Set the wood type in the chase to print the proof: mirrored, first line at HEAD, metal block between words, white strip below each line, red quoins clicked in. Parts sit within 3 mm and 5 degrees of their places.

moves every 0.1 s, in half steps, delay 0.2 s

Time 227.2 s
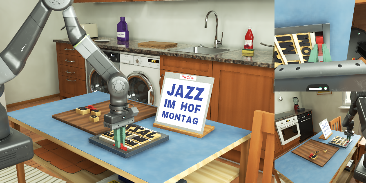C515 R482631541500600500430500429011e432495552

R498494501
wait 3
R498498501500500500510
R498498501500500500507
hold
hold
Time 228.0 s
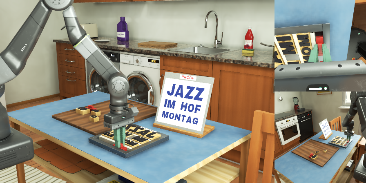C515 R482631541500600500430500429011e431495552

hold
hold
R498498500
R498492500
R498482500
R498472500
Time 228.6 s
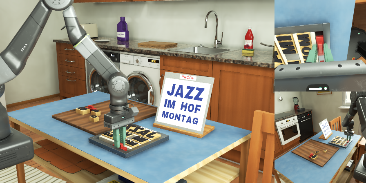C515 R482631541500600500430500429018e431495552

R496468501
R493476511500502500500
R488488524500504500505
R481494543500508500500
R472494561500510500500
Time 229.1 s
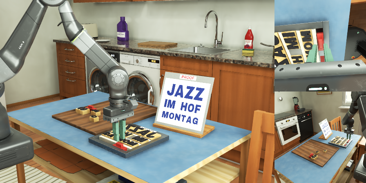C515 R481625542500600500429500429018e427492552

R464492580500512500500
R461490591500514500500
R457490598500514498500
R455492604500512500500
R455492606500512500500
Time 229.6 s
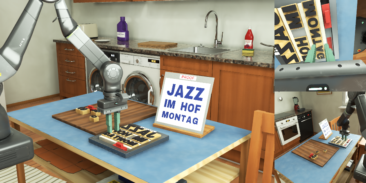C515 R473623562500600500422500437023e421489562

R455494606502512500500
R453494604502512500500
R455496604502512500500
R455496606502512500500
R455498606502512500500
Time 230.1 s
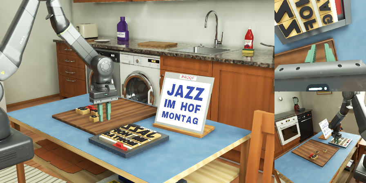C515 R462622590500600499415500447023e412486576

R455500604500514500500
R455502604500514500500
R455504604502512500500
R455504604502512500500
R455504604502512500500
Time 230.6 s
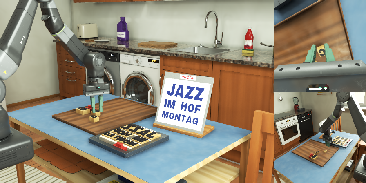C515 R451622619500600499410500457023e404488590

R455506604502512500500
R456508600502512500500
R460506595502512500500
R466506580500512500500
R471506565500512500500
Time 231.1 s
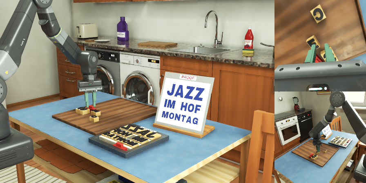C515 R439624647500600500405500468023e397494604

R481502545502508500500
R487500528502506500500
R495498511
R498500501
hold
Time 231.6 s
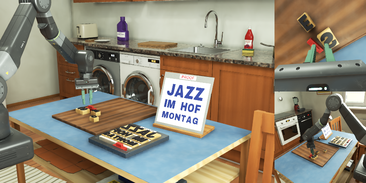C515 R434625660500600500403500476023e393498612

hold
R500498498
hold
R501498496
R503498495
hold
R500498498
hold
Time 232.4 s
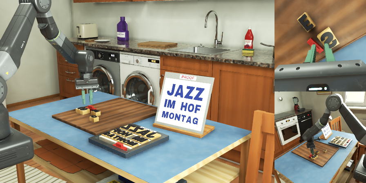C515 R434625660500600500403500476023e393498613

hold
R502498500500486500500
R503498503500472500497
R507498506500456500500
R510496509500444500500
R512498511500438500500
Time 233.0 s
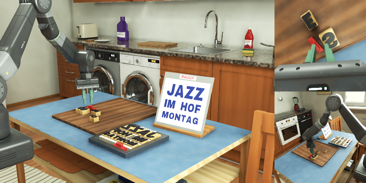C515 R435625661500600500406500466023e393499613

R510500511500440500500
R507500506500450500500
R503500503502466500500
R502500500502482500500
hold
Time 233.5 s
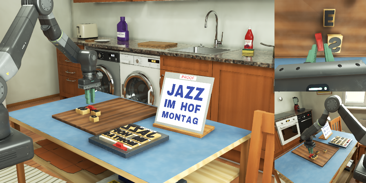C515 R437625664500600500437500422020e394501614

R500498498
hold
R500500498
R500510498
R500520498
R499524498
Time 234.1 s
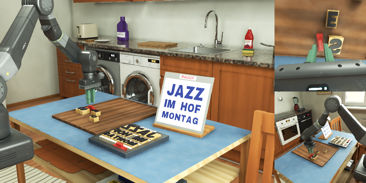C515 R438625664500600500441500419020e395501614

R499520498
R498514500
R500508498
R500504498
hold
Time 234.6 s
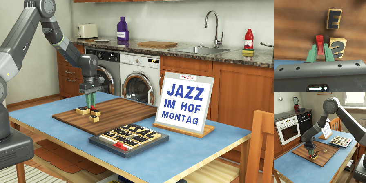C515 R438631664500600500441500419020e396504617

R499498498500498498488
hold
R498498500500500500500
hold
R500498498
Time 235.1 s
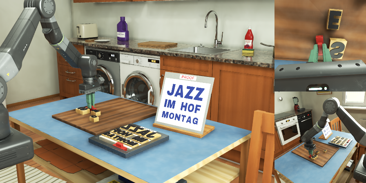C515 R438631664500600500442500419011e396504617

R500492498
R500484498
R499474498
R499466496
R503464488
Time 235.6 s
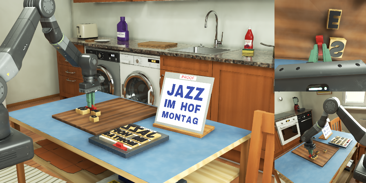C515 R438629664500600500441500419011e396503616

R506470475500502500500
R511478455
R516484438500504500500
R522486421
R525486409498504501500
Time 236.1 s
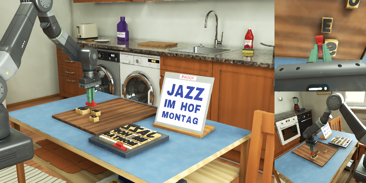C515 R439622657500600500440500420011e395498611

R527486400498504501500
R526490395498504501500
R527492393498504501500
R529492394498504501500
R528494396498504501500
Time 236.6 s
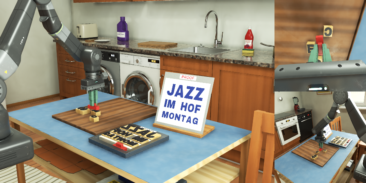C515 R446619632499600499437499422011e398490598

R526496395498504501500
R526498395496504501500
R527500393495504503500
R526502395495502503500
R526504395495502503500
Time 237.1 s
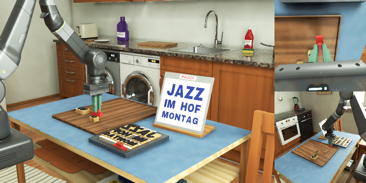C515 R453618604497600497435496424011e404486585

R526504395495504503500
R526506395495504503500
R526506397495504503500
R522508403493504502500
R519506416493504502500
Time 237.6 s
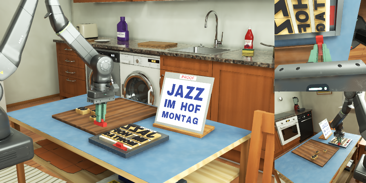C515 R460620576493600494433491427011e411485573

R515504434495502503500
R512502453498502501500
R505502470498502501500
R501500486
hold
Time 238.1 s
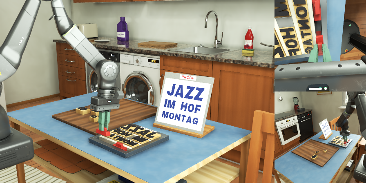C515 R465622558490599491431487429011e418487564

hold
hold
hold
R498498501
R495498503
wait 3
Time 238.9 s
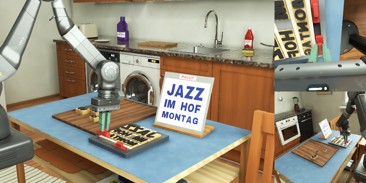C515 R465622557490599490431486429011e419487563

R498514500500500500490
R500528500
R500526500
R500516502
R500508502
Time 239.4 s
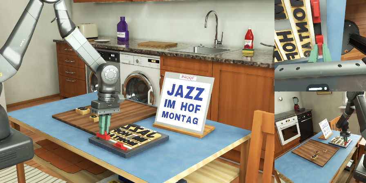C515 R465626557490599490431486429011e421489564

R500504502500500498500
R500502502503500495500
R498502501508500492500
R496504499511500488500
R497506497513500489500
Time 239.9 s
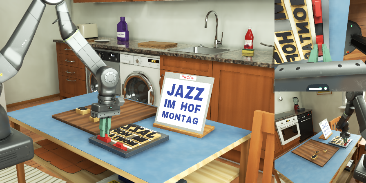C515 R465628558492599492430489429011e423490565

R497508497510500492500
R496508499505500495500
R496510499
R498512500
R498512500
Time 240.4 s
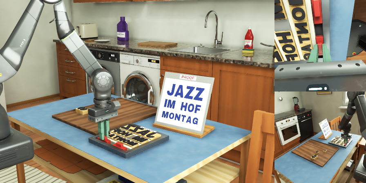C515 R465630557500600500430500429011e422489562

R498516501
R498518501
R498522501
hold
hold
R498514501
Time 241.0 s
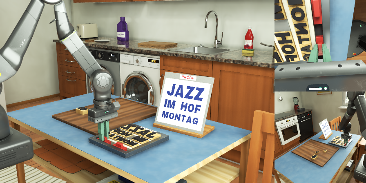C515 R465631557500600500430500429011e423490562

R498508501
R498502501
R498496501
hold
R498494501
hold
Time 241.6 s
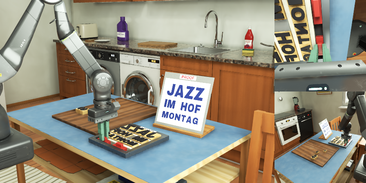C515 R465631557500600500430500429011e423490562

hold
R498496501
R498500501500500500510
R498500501500500500507
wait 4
R498498500
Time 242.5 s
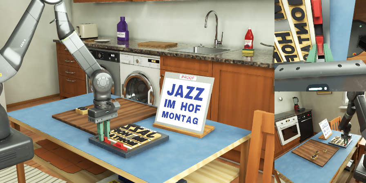C515 R465631557500600500430500429018e423490562

R498490500
R498482500
R496472499
R498464500
R500458502
R503456505500500500540
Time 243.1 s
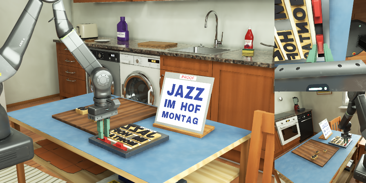C515 R465628557500600500430500429018e420488562

R508456508500500500540
R516454512500500500540
R518438517500500500540
R522418520500500500540
R522404520500500500540
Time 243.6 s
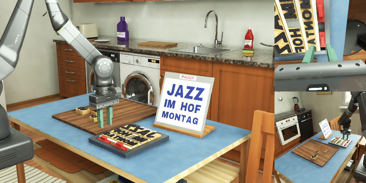C515 R467616559500600500430500429043e412483560

R524402518500500500528
R524404518
R524408518
R520420517
R515436514
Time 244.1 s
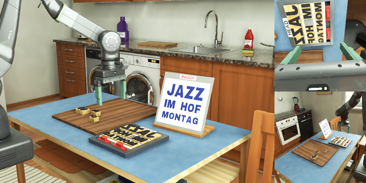C515 R474592564500600500430500429110e401477558

R510456511
R505472505
R501486502
hold
hold
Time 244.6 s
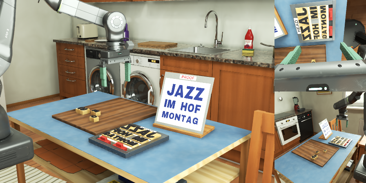C515 R478577567500600500430500429110e397475557

hold
hold
hold
hold
hold
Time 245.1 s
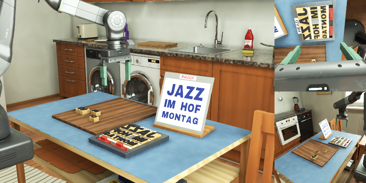C515 R478576567500600500430500429110e397475557

hold
hold
hold
hold
hold
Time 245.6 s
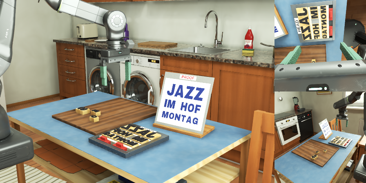C515 R478576567500600500430500429110e397475557

done
